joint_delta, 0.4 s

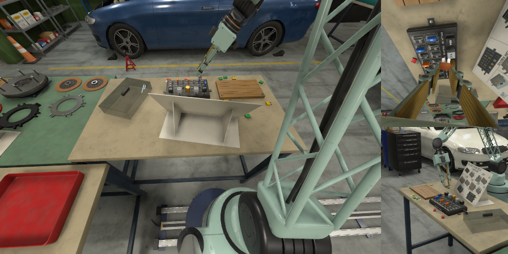R joints 4 26 108 39 53 -106, 735 125 175, 4 50 -86, -97 22 8, 28. Torso joints 24. Camera 52 207 583, 58 -3 -82, -4 -100 0

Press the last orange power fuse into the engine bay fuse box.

R555583477631580247495
